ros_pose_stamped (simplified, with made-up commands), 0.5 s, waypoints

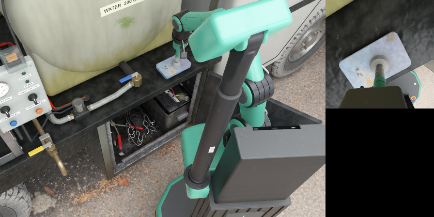R 480 188 588, 15 -1 -99, 11 -99 3, 0. Camera -468 379 1620, 57 -9 -82, -8 -100 6
pose: {position: {x: 0.4803, y: 0.1878, z: 0.5882}, orientation: {x: 0.996, y: 0.056, z: 0.074, w: 0.009}}
gripper: {position: 0.0000}

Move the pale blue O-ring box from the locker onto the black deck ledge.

pose: {position: {x: 0.4830, y: 0.1889, z: 0.5865}, orientation: {x: 0.995, y: 0.056, z: 0.077, w: 0.009}}
gripper: {position: 0.0400}
